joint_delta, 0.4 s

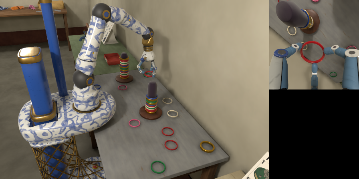R joints -30 19 -13 104 -4 57 -84, 482 112 232, 4 -13 -99, -24 96 -14, 62, tips 0 -46 149, 29 19 134, -30 19 133. Torso joints 558. Base. Camera -9 -990 837, 29 80 -52, 95 -33 2

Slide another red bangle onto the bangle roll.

R569422469554491517428485t500509499i495496498m505496498
